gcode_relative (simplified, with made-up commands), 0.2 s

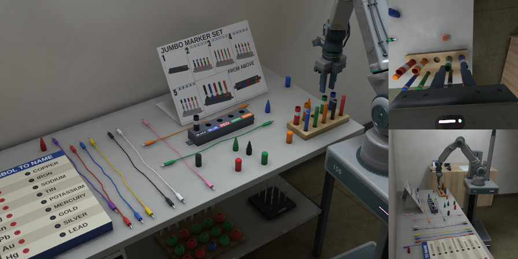R -84 -448 123, 0 1 -100, -99 -12 0, 34. Base. Camera 1008 775 1055, -34 -74 -58, -90 43 -2

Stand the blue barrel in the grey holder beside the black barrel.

G91 G1 X-18.6 Y3.0 Z-2.0
